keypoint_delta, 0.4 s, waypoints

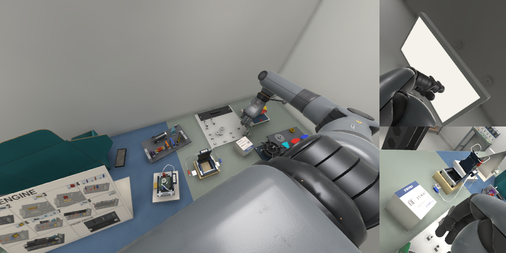R 321 611 473, -3 100 3, -77 0 -64, 32, tips 17 22 124, 26 71 125, 6 71 125, -13 40 67. L -417 -139 53, 39 -75 53, 87 49 5, 96, tips 17 13 122, 29 -106 123, 6 -107 125, -18 -107 121. Base. Head -30 54. Camera 1575, 0 81 59, 100 0 0

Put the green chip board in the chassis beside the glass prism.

R510506504506501495509501491t500500500i500500500m500499500r500500500 L500500500499500499499500499 B500500500
